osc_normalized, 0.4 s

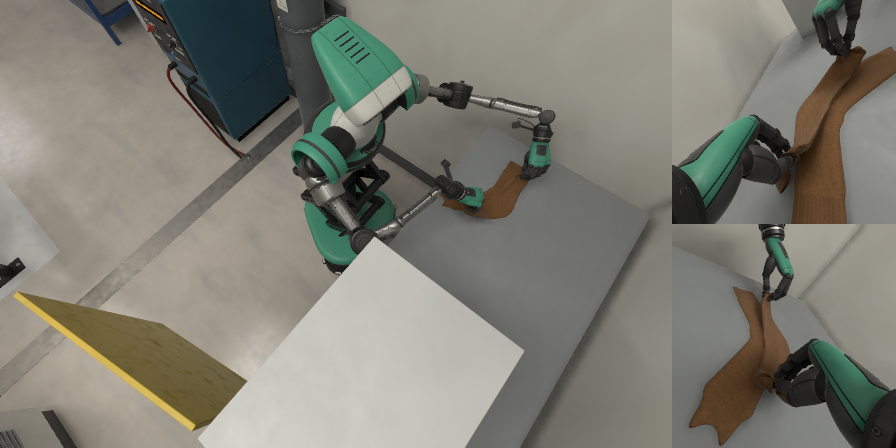R 516 124 866, 13 11 -99, 73 66 17, 0, tips 16 44 122, 22 55 126, 5 53 126, -13 47 122, -28 49 109. L 614 371 862, 9 -13 -99, -54 83 -16, 0, tips 17 -42 123, 22 -57 126, 5 -56 125, -13 -49 121, -28 -52 109. Base. Camera 539 -602 1993, -30 28 -91, 76 65 -5

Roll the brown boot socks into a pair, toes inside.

[-0.186, 0.095, -0.152, -0.020, 0.023, 0.004, 1.00, 0.000, 0.000, 0.000, 0.000, 0.000, 0.000, 0.000, 0.000, 0.000, 0.000, 0.000, 0.000, 0.000, 0.000, 0.000, -0.199, 0.096, -0.147, 0.024, 0.018, 0.017, 1.00, 0.000, 0.000, 0.000, 0.000, 0.000, 0.000, 0.000, 0.000, 0.000, 0.000, 0.000, 0.000, 0.000, 0.000, 0.000, 0.000, 0.000, 0.000]
